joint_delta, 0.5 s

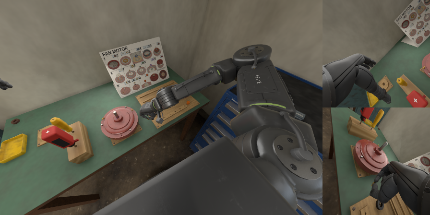R joints 95 53 -119 131 44 -42 53, 411 -104 83, 0 -1 -100, 71 71 0, 0, tips 14 29 90, 16 45 92, 6 36 56, -9 35 50, -18 34 46. L joints 147 61 -129 114 91 -67 50, 502 270 348, 0 0 -100, -100 0 0, 81, tips 13 10 103, 18 -89 104, 3 -90 105, -11 -90 102, -24 -88 86. Torso joints 714. Base. Camera 119 -34 568, 53 -27 -80, -46 -89 0

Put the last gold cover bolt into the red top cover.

R549288487404659610341501t500504498i501498499m500500501r500500500l500500500 L502500502498503498498500 T498 B500500500
